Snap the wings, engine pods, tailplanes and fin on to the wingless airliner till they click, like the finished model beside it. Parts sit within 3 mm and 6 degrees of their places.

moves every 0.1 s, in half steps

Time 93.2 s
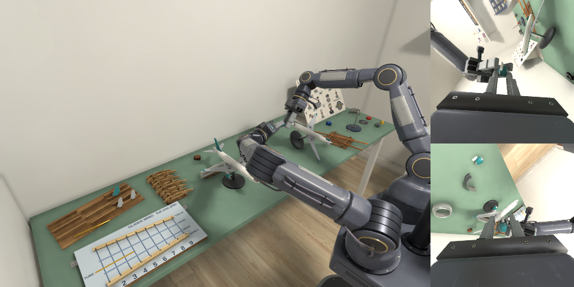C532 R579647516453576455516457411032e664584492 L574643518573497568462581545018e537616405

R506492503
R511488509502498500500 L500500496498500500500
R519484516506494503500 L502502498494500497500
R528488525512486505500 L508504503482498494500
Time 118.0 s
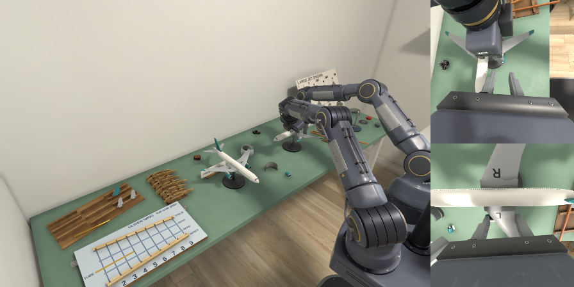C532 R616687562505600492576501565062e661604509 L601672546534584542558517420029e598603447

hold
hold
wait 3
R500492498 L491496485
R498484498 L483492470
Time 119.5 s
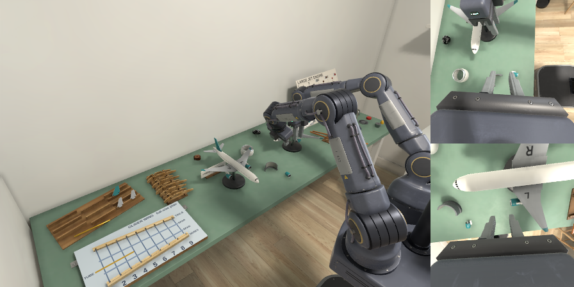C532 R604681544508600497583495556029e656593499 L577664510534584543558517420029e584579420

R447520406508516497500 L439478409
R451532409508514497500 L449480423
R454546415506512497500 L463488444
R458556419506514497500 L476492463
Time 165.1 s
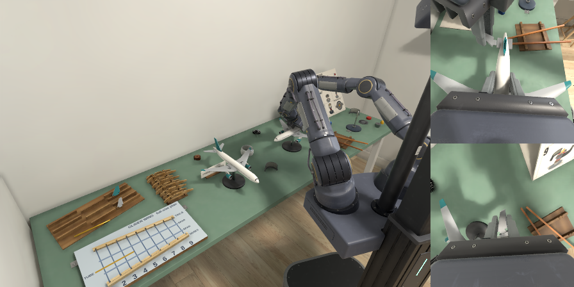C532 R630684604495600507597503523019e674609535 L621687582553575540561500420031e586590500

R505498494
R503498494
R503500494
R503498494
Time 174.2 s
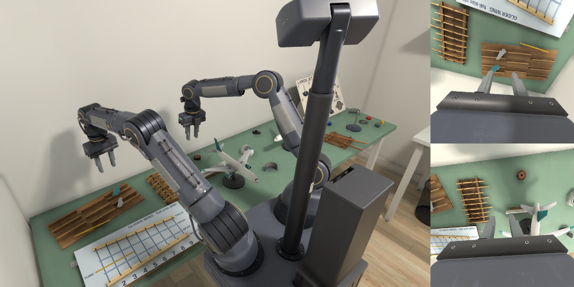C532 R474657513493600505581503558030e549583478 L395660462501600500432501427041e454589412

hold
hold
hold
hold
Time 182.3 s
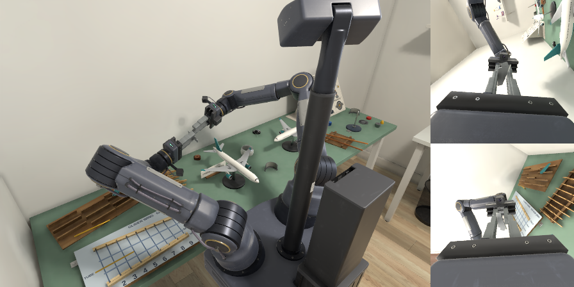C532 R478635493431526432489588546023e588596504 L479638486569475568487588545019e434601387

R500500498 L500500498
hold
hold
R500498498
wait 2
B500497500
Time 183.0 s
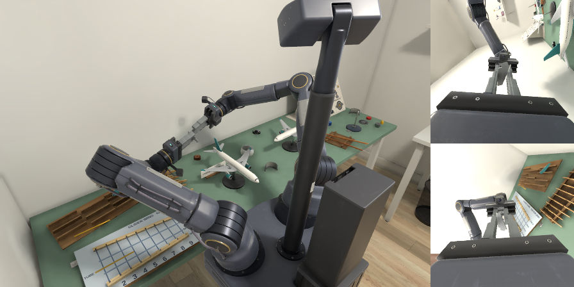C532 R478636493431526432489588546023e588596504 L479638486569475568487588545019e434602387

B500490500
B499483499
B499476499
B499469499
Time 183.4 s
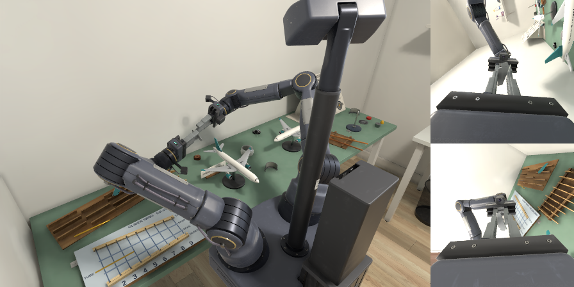C532 R483636496431526433489588546023e593596508 L484638490569475568488588545019e440602390

B499463498
B498457498
B498451498
B498446498
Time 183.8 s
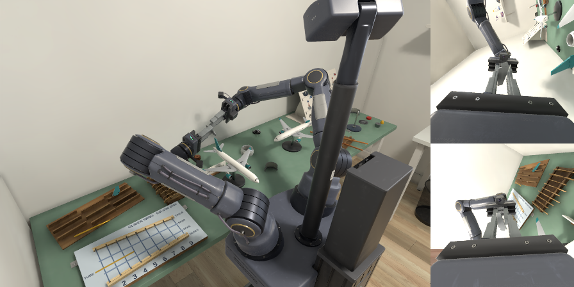C532 R499636507431527433489588546023e609596518 L499638500569475568488588545019e455602401

B498442497
B498437497
B498434497
B498430497
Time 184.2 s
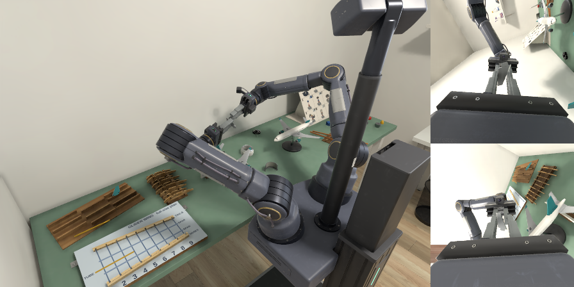C532 R521636522430527433490588546023e631596532 L522638516570475567488588545019e476602417

B497429496
B497426496
B497426497
B498426497
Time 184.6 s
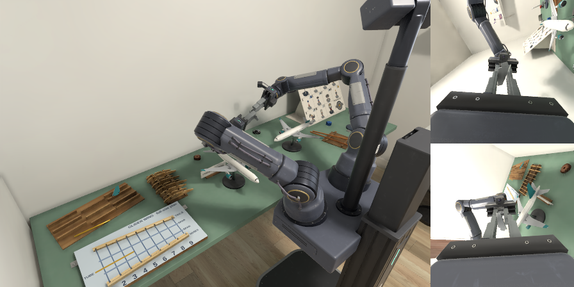C532 R549636540430526434490588546023e659596549 L549638534570475566489588545019e502602435

B498427497
B497428496
B497429496
B497431497
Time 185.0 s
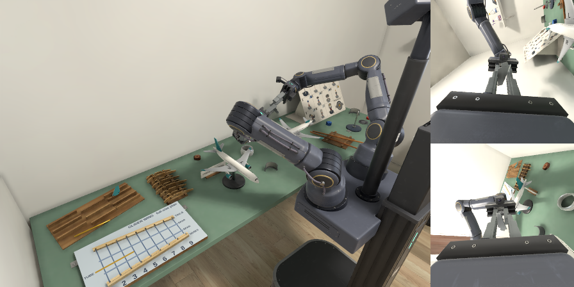C532 R576636558429526435490588546023e686596565 L576638551571475566489588546019e528602453

B498435497
B498438497
B498443497
B498448498
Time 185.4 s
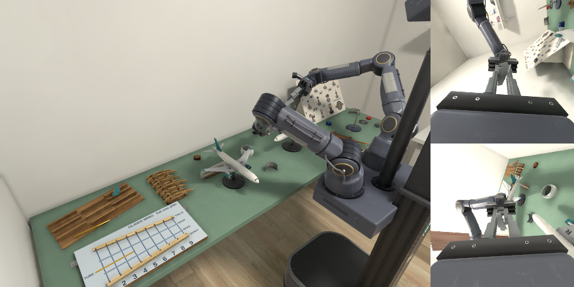C532 R599636573428526435491588546023e709596579 L599638567572475565489588546019e551602469

B499453498
B499460498
B499465498
B499471499
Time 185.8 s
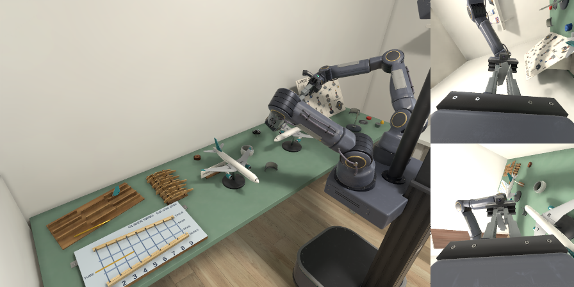C532 R615636583428526436491588546023e725596589 L615638577572475565490588546019e566602479

B499479499
B499486500
B500492500
hold
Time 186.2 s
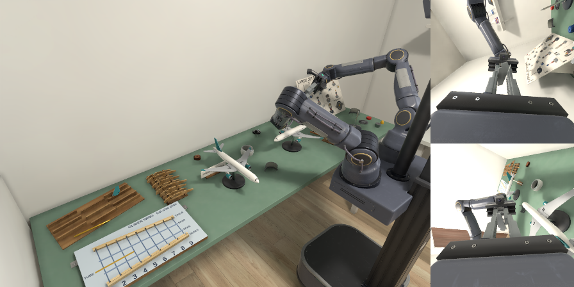C532 R621636586428526436491588546023e731596592 L621638580572475565490588546019e572602483

hold
hold
hold
hold
hold
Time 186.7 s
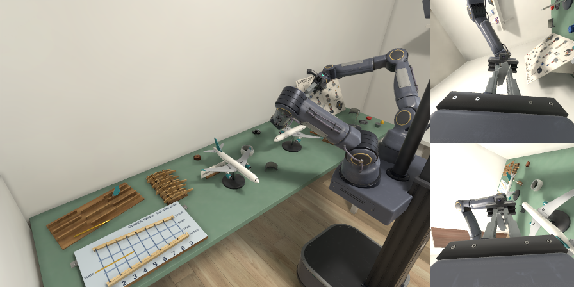C532 R621636586428526436491588546023e731596592 L621638580572475565490588546019e572602483

R497496494
R491494489500498502500
R486494482
R482496480
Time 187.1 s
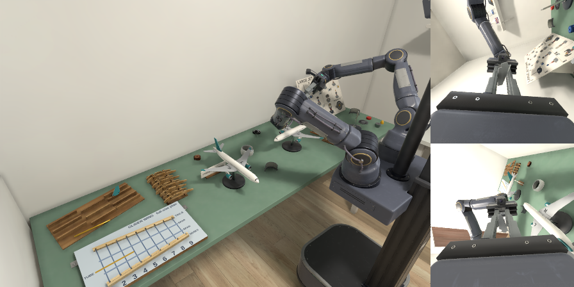C532 R619635585428526435490588546023e729596593 L621638580572475565490588546019e572602483

R482498480498500502500
R484502482
R489504487500500500500
R493502489
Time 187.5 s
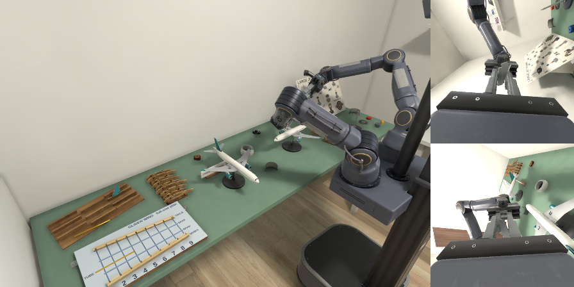C532 R615635581428525435490589545023e727597593 L621638580572475565490588546019e572602483

hold
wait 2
R502498498500500500486
hold
hold
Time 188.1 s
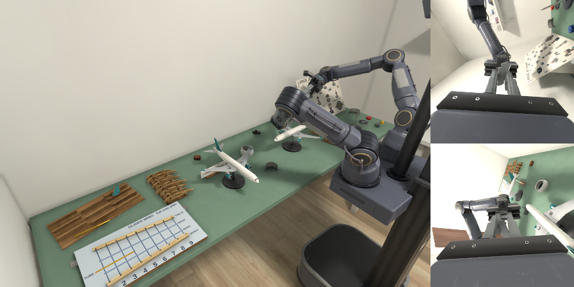C532 R615636581428525435490589545023e727597593 L621638580572475565490588546019e572602483

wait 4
R502500500500500500496
hold
hold
R502498498 L502498498500500500513
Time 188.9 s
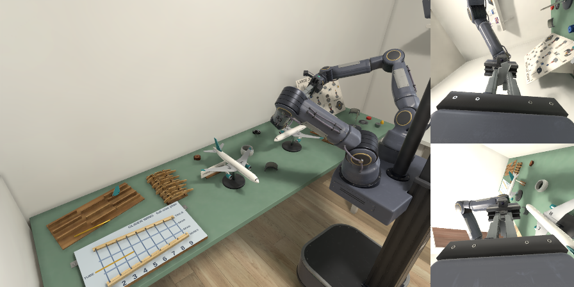C532 R615636581428525435490589545012e727597593 L621638580572475565490588546019e572602483

hold
hold
hold
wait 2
L498500496
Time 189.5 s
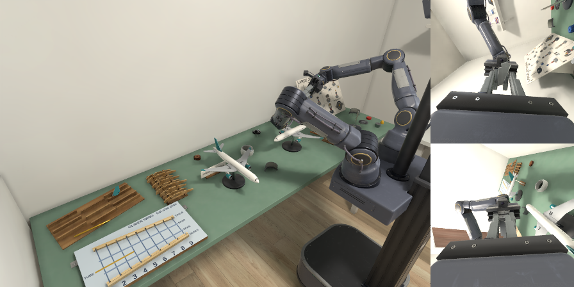C532 R615636581428525435490589545012e727596593 L621638580572475565490588546032e572601483

R502498500 L495502491
R504498500504498502500 L489506487498500500500
R508500501508498503500 L484510482494502497500
R514502499518494506500 L484520482482504494523
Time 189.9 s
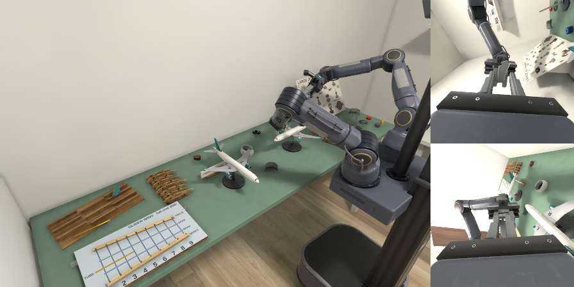C532 R615636581429526435489587548012e727596593 L618639578572476565491589544032e571601481

R518506498531488509500 L487530487467508491500
R524510496547482515500 L495542493451510487500
R529514495561474518500 L500552502438510482500
R531518493564466520500 L505558507428506479500
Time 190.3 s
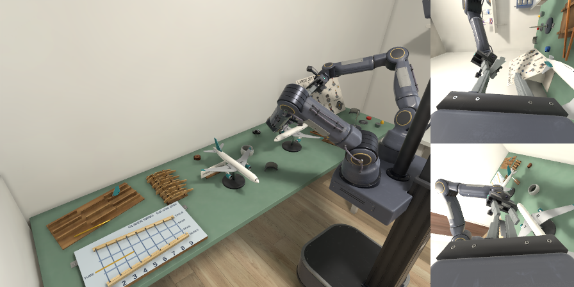C532 R620638581433540437473566570012e729593590 L617648577575491566502599512055e574598482

R531518493566462521500 L509560507424504476500
R533518493564458520500 L509560507422500476500
R533516493562454518500 L507558507422494478500
R533516493561450516500 L504552504423490482500
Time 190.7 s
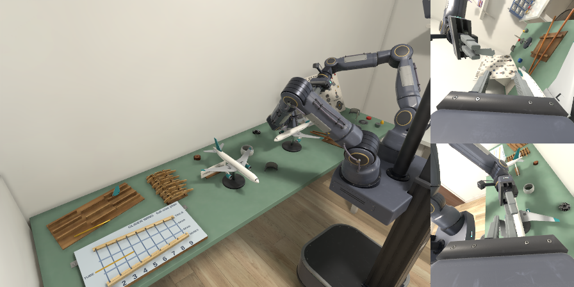C532 R626642580445560442443524579012e730589587 L618661578575515564519589458055e578594488

R533516493559446514500 L502548502423486486500
R535516491555442514500 L498542500425480488500
R535516493549442513500 L496536498427476491500
R535518495547438511500 L496534498428472493500
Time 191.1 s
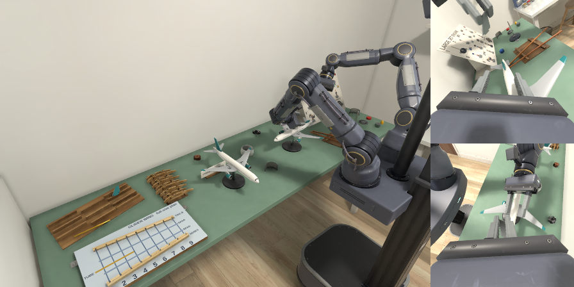C532 R633646579460577450415489551012e730587585 L618670579570542558534552421055e586587493

R535522495545434509500 L494534497428470497500
R535530495544432506500 L494532495436468498500
R535542495542432506500 L494526495446468501500
R536554498538432504500 L496520496458474502500
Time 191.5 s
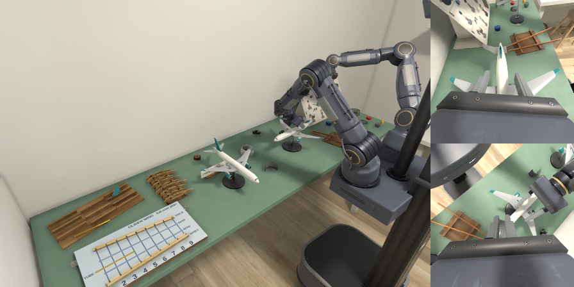C532 R640653578478590462403475498012e729586584 L616677578559566547553512416055e597581499

R536564500536430504500 L498512498470480501500
R536572500536426502500 L498508498482488500500
R538574500534424497500
R536568500529430493500
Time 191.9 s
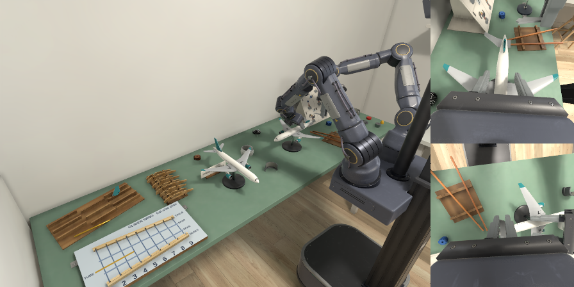C532 R648667578494598479420483443012e727588586 L615679578554573541561500421055e601580502

R530558501523438492500 L502498498
R524546500517450494500
R518530500511466495500
R510516499506482497500
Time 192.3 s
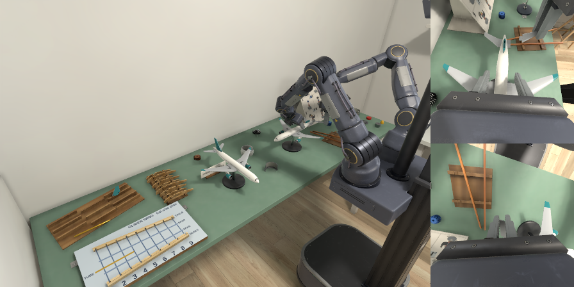C532 R653678579504600492446495416012e723590588 L616679578554573542561500421055e601580502

R506506499502492498500
hold
hold
R500498498
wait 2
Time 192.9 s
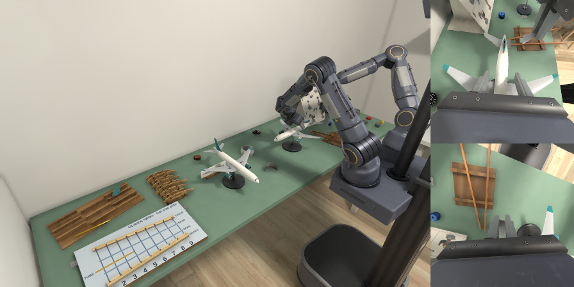C532 R654679579505600493449496414012e723591588 L616679578554573542561500421055e601580502

hold
R498504502502500500490 L508506503
R496510504 L515516510
R493516507502502502500 L522526516
R491518509502502502500 L524530518
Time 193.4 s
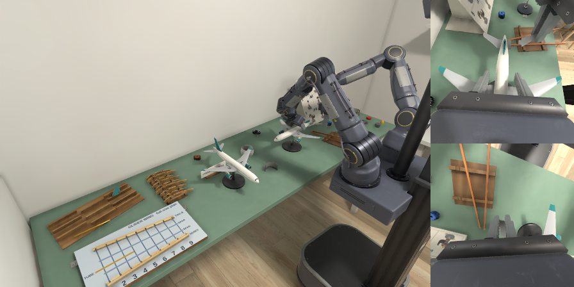C532 R653681580505600494449497414012e722592589 L618683580554573541561500421055e601582505

R491514509502502502500 L521526514
R493508507 L515518510
R496502504
R498500502
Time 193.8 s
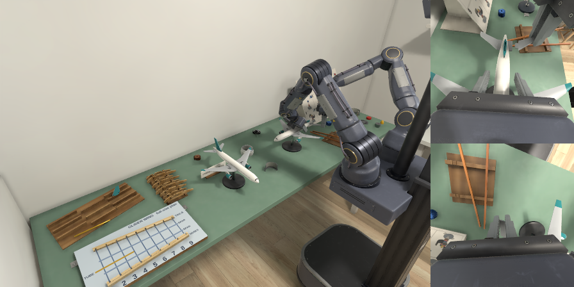C532 R651683582504600494448497415012e720593590 L621687583554573541561500421055e600584509

L500498498
R500498500
L500498498500500500460
L500498498500500500460
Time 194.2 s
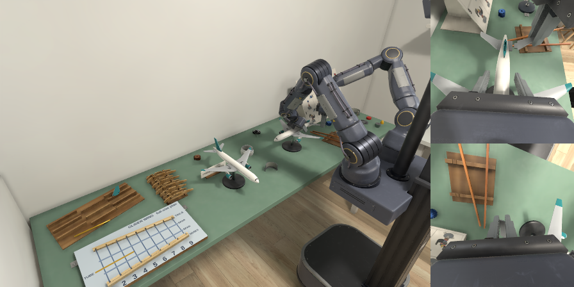C532 R651683582504600494448497415012e720593590 L621687583554573541561500421055e600584509

L500498498500500500460
hold
hold
L502500498500500500460
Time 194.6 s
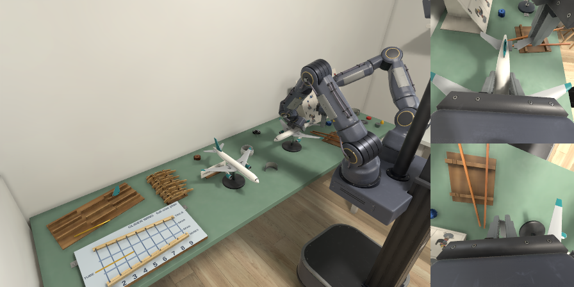C532 R651683582504600494448497415012e720593590 L621687583554573541561500421031e600584509

hold
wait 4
R502500498498498498500
hold
R502500498498498498500
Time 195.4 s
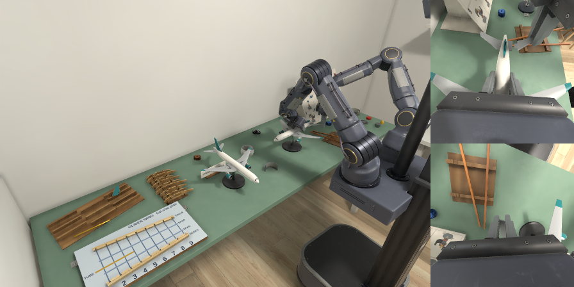C532 R651683582505600493449497414012e720594591 L621687583554573541561500421031e600584509

R500500498498500500500
R500500500498500500500
R500498502
R500498502
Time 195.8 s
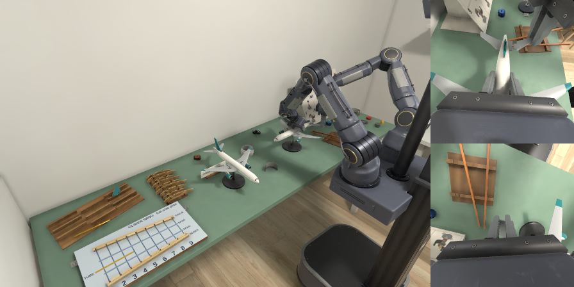C532 R651683583505600492449496414012e720594591 L621687583554573541561500421031e600584509

hold
hold
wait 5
R500498500
R498498500498500502500
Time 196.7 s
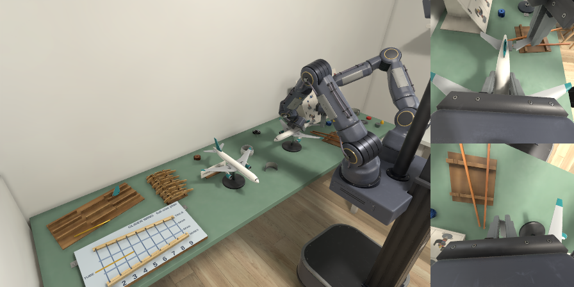C532 R651683583505600492449496414012e720594591 L621687583554573541561500421031e600584509

R498500502
R498500502498502502500
R498500502
R498500502
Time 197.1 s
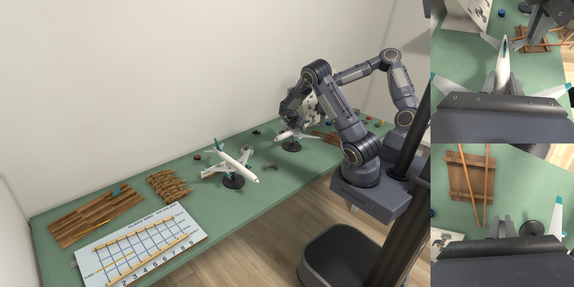C532 R650683583504599491448494415012e720595592 L621687583554573542561500421031e600584508

R498500504
hold
hold
R500500502
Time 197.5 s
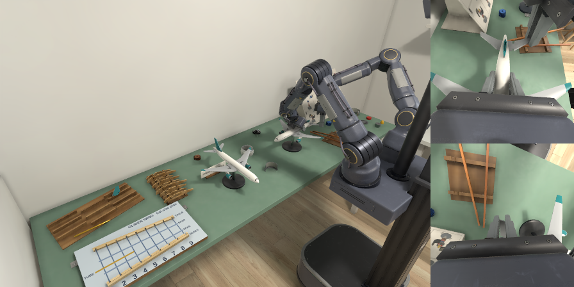C532 R649683584504599491448494415012e719595592 L621687583554573542562500421031e600584508

hold
hold
R500500502 L502500498500504500500
R498500504 L502500498500506500500
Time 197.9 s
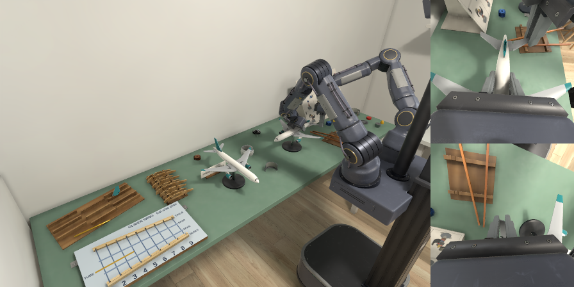C532 R649683584504599491449494414012e719596592 L621687583554573541561500421031e600584509

R498500504 L502500498500508500500
R495500506 L502500496502512500500
R493500507 L504500496502514500500
R493500507
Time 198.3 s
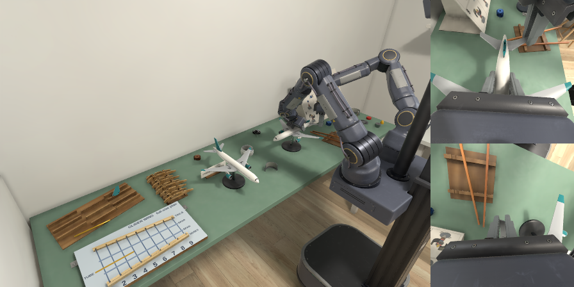C532 R649683584505599490449494414012e719596592 L621687583555573540559500419031e600585509

hold
R498500504 L507500495502506500500
R500500502 L505500494502502500500
R502500500 L504500496500500500500
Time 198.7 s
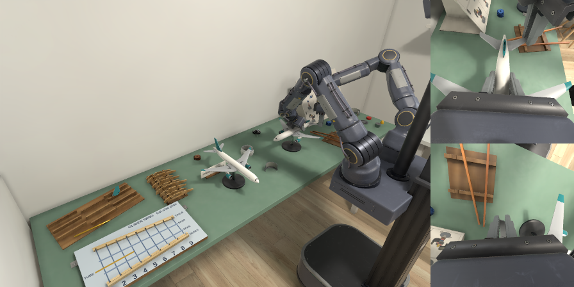C532 R649684585505599490449494414012e719596592 L621687583555573541559500419031e600585509

R502498498 L504500496500498500500
R504498496 L502500498500496500500
hold
L502500498
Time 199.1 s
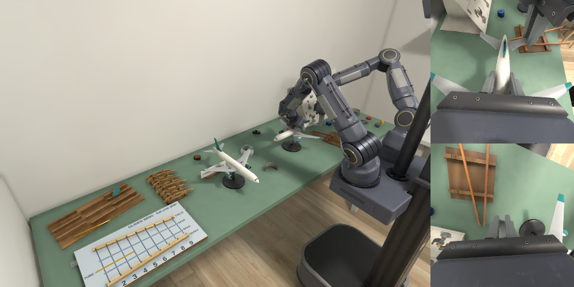C532 R649684585504599490448494415012e719596592 L621687583555573541560500420031e600584509

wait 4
R502498498
R502498500
hold
R502498500502500500511 L502500498500498500524
hold
